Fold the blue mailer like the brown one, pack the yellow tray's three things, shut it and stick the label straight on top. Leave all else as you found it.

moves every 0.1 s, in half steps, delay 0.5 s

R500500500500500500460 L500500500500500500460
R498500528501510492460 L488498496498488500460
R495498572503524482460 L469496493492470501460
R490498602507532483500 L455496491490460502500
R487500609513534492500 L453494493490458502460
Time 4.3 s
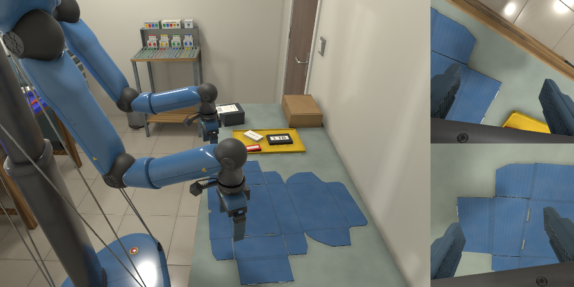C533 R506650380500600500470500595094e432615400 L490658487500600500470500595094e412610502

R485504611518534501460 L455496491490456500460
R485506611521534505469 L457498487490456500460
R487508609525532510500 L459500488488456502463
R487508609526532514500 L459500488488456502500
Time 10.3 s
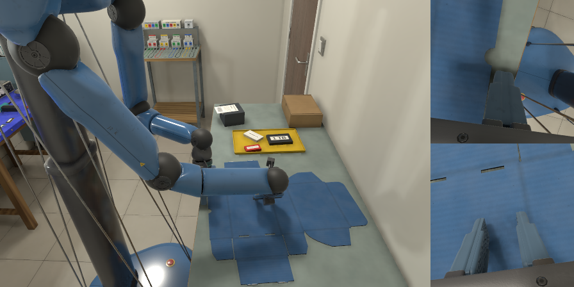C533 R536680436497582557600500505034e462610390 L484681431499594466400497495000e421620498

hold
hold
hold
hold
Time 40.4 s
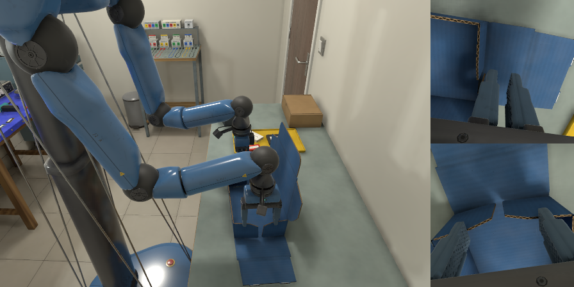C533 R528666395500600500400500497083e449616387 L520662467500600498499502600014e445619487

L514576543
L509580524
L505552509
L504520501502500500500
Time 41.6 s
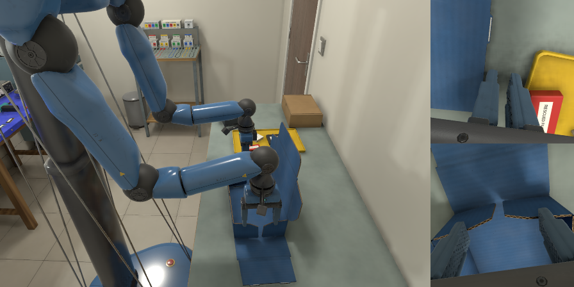C533 R528666395500600500400500497083e449616387 L527681500500600499499501600014e448619493

L505504481
L504504476
L504504474
L505500483
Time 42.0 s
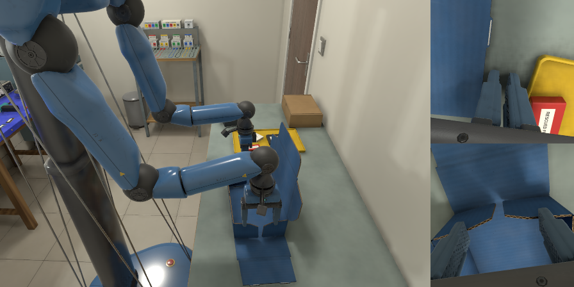C533 R528666395500600500400500497083e449616387 L527684500500600499498501600003e448619493

L504494486
L504488486496500501500
L504482486494500501500
L504476484492500501500
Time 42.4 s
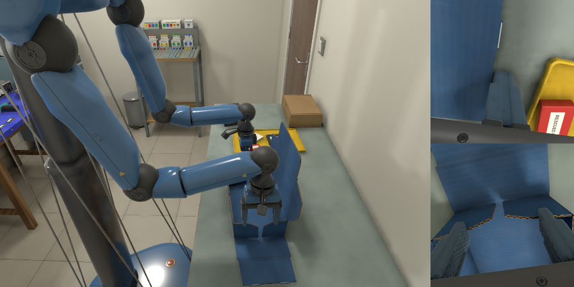C533 R528666395500600500400500497083e449616387 L527684497500600500498500600000e448619492

L503470480488502500500
L505460470486502500500
L505452456484500502500
L504452434482500501500
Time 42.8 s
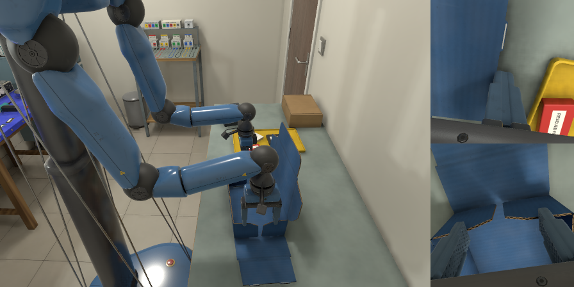C533 R528666396500600499400500498083e449616387 L527683497500600500497500600000e448619492

L505460426480502499500
L503482480484502496500
L502504543491500495500
L503524559495500495500
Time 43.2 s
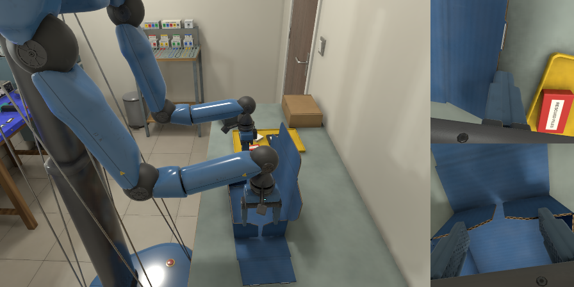C533 R528666396500600500400500498083e449616387 L527676494500600494498506600000e448619492

L503540545
L505546535498500498500
L504546527498500498500
L503546509496500497500
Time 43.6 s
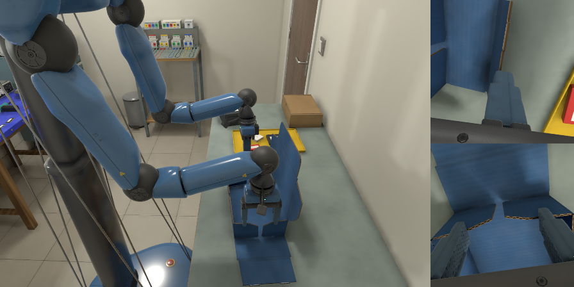C533 R528666395500600500400500497083e449616387 L527667485502598482498518598000e447619492

L504540488492500497500
L503518478484500496500
L504496476477502494500
L506480475471502493500
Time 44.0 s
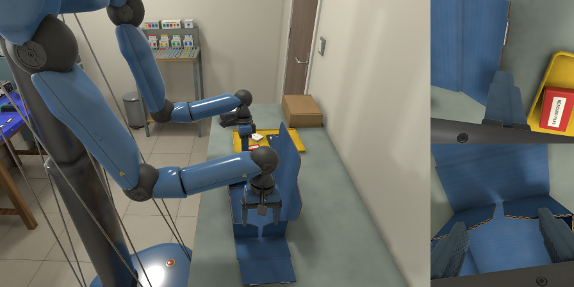C533 R528666395500600500400500497083e449616387 L527674496505598479499521598000e446619494

L506472473468504495500
L505474468468504497500
L504478462468504495500
L505468452470504495500
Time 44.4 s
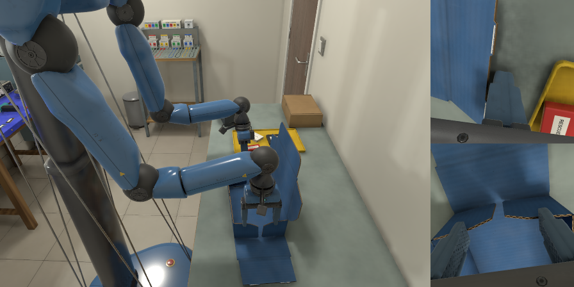C533 R528666395500600500400500497083e449616387 L527681495507596472500528596000e445619494

L505454444472504496500
L505450438476502496500
L504456432480502497500
L505464430484504496500
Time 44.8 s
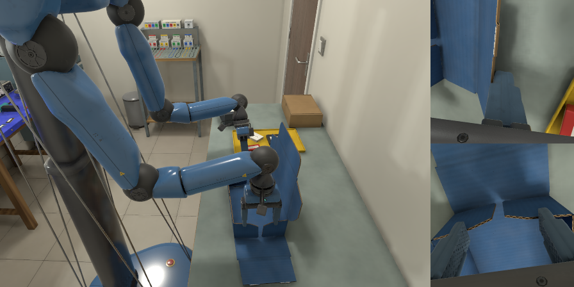C533 R528666395500600500400500497083e449616387 L527676490511587451503549587000e445619495

L504474432490504496500
L503486456494502499500
L502498484498500500500
hold
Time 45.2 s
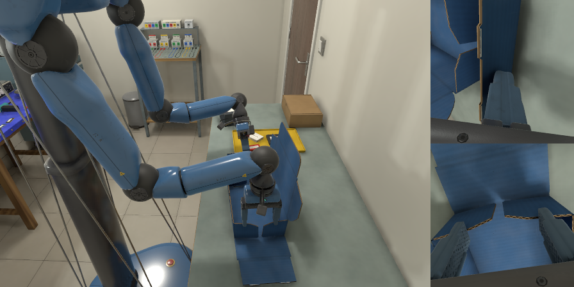C533 R528666395500600500400500497083e449616387 L527666479513574434508565575000e444619495

hold
L504510501500500502540
L504516501498500502540
L502518500498498500540
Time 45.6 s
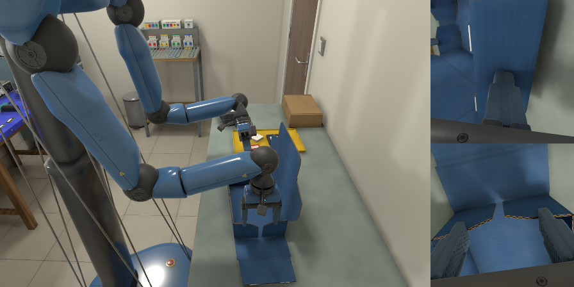C533 R528666395500600500400500497083e449616387 L528660466513568428511571570000e442620493

L502518500500498500540
L502518500500500500540
L503518496500500500540
L503516478494500501537
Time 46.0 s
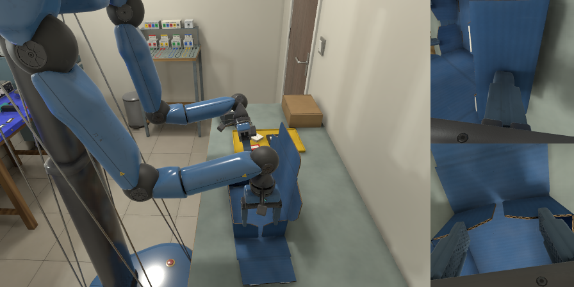C533 R528666395500600500400500497083e449616387 L528660466514568428511571569000e442620493

L504514460492502501500
L505510454506500501500
L505506456522496501500
L497506453530496501500
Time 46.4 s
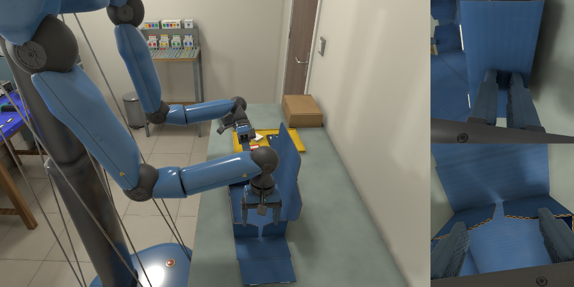C533 R528666395500600500400500497083e449616387 L527663466515567427510572568023e441620493

L491508452534494501500
L495510467536494504500
L502510484536494505500
L507510493535496507500
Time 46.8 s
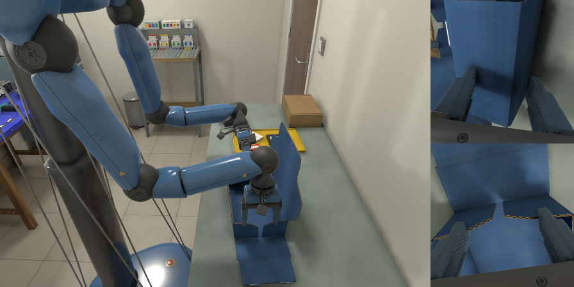C533 R528666395500600500400500497083e449616387 L528666460514566426510573567060e441620492

L507510495533496507500
L507512495534496505500
L507514495532496505500
L507508497520496503500
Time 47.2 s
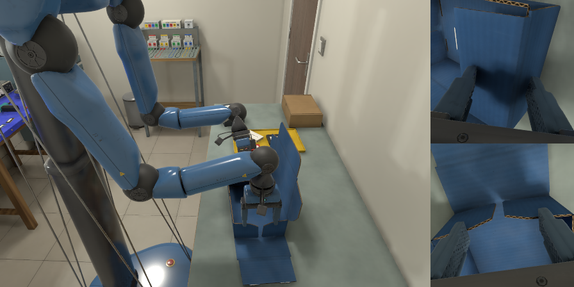C533 R528666395500600500400500497083e450616387 L526667451516582445506555584060e438620490

hold
L504504499502500500500
hold
hold
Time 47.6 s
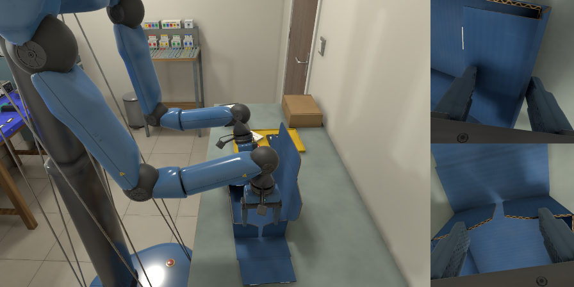C533 R528666395500600500400500497083e449616387 L526668450513594469501531595060e442620488

L506504501507500493470
L507504505514498486500
L509506505517496482500
L509508507517496482500
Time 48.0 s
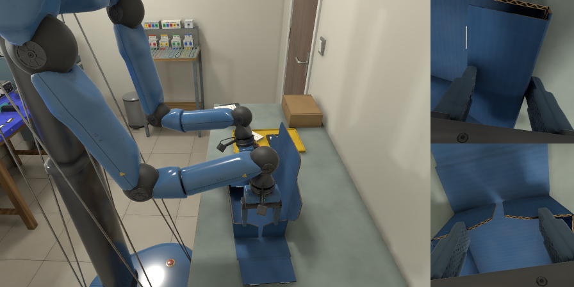C533 R528666395500600500400500497083e449616387 L526669450513597477499523597060e444619487

L514512504519496481500
L520518501522494477495
L524528502514496472500
L526538500505498470500
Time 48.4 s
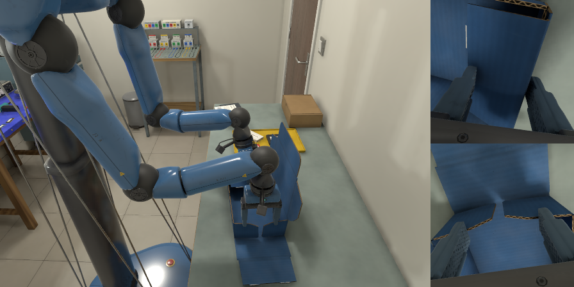C533 R528666395500600500400500497083e449616387 L527669450518597483500518598058e442620487

L520536499499500478500
L512522498
hold
hold
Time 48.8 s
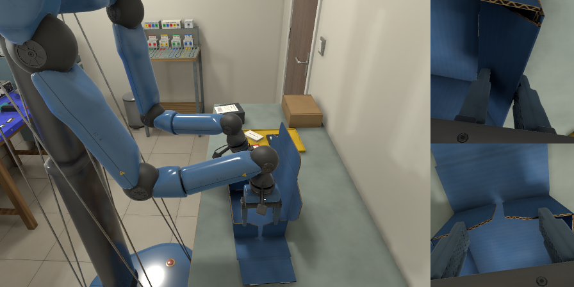C533 R528666396500600500400500497083e450616387 L528671454533594499497502600029e438620488

R507504497500500500500 L507502497
hold
L504502499500500500500
hold
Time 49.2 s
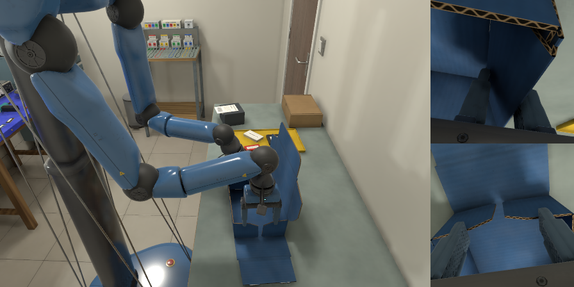C533 R528666396500600500400500497083e450616387 L531675454548588501496501600030e433620490

hold
R492516501499500504500 L504518501503500492500
R488528502 L510530502504500484500
R486530502501500506500 L507524509
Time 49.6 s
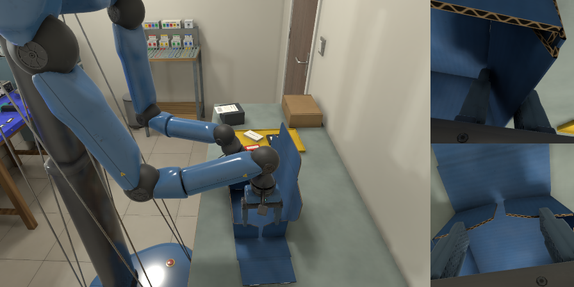C533 R529666395500600500400500497084e450616387 L532675454547588501496501600029e433621490

L505510517
L503504517502498500500
L504502511502498498500
hold
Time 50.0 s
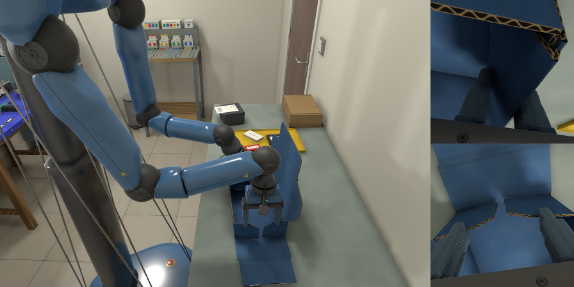C533 R529666395500600500400500497084e450616387 L532676454550586501497501600030e432620490

hold
hold
hold
hold
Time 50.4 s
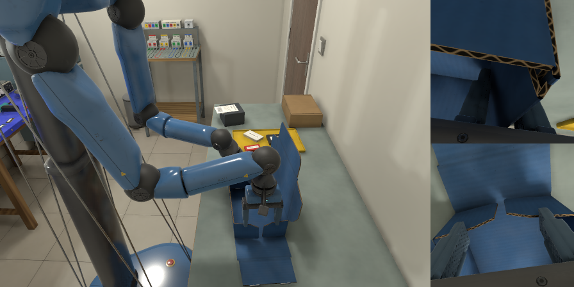C533 R529666395500600500400500497083e450616387 L533678455554584502497500600029e431620491

hold
hold
hold
hold
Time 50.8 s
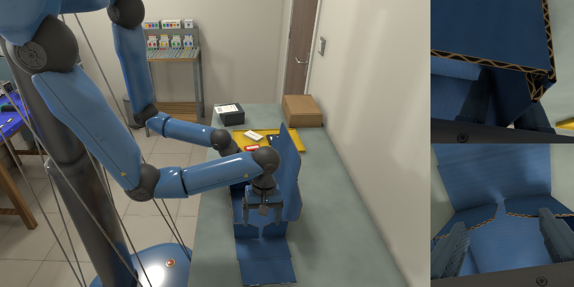C533 R529666395500600500400500497083e450616387 L533678456554584502497500600029e430620491

hold
hold
L503498505502500500483
hold
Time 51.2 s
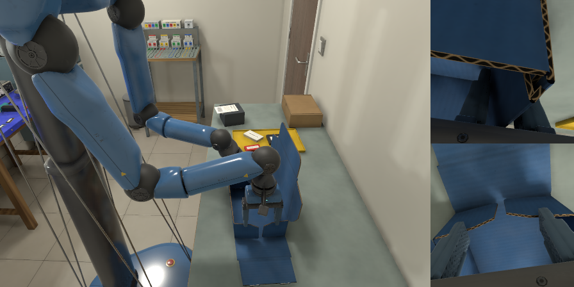C533 R529666395500600500400500497083e450616387 L533678456554584502496500600029e430620491

hold
hold
hold
hold
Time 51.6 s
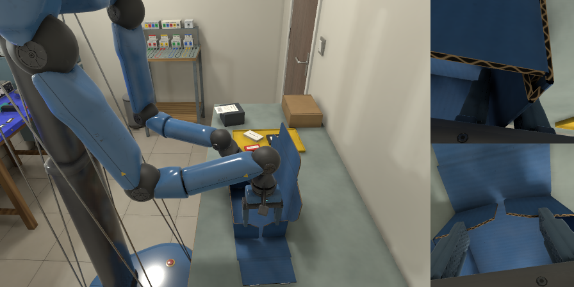C533 R529666395500600500400500497083e450616387 L533678456554584502496500600029e430620491

L503500507502498500494
hold
hold
hold
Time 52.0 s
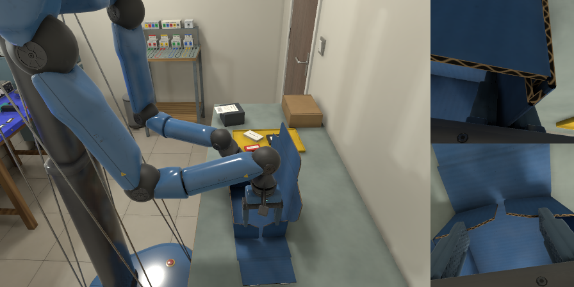C533 R529666395500600500400500497083e450616387 L533678455554584502497500600016e431620491

L503508505
L503516505
L503520505500500500506
L503528505
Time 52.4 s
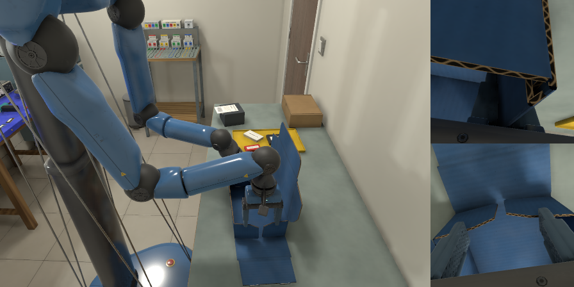C533 R529666395500600500400500497083e450616387 L533678456554584502496500600015e431620491

L503538505
L503544505
L503542505
hold
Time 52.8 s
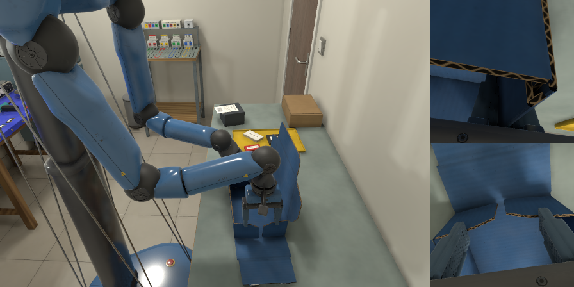C533 R529666395500600500400500497083e450615387 L533679456554584502496500600014e431620491

hold
hold
R492528501502502502484
hold
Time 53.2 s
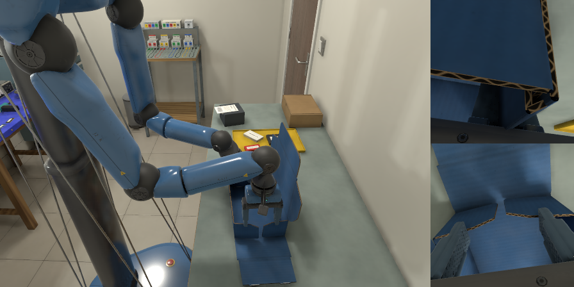C533 R529666395500600500400500497083e451615387 L532680456553585503496500600014e432620490

hold
hold
R490524500
hold
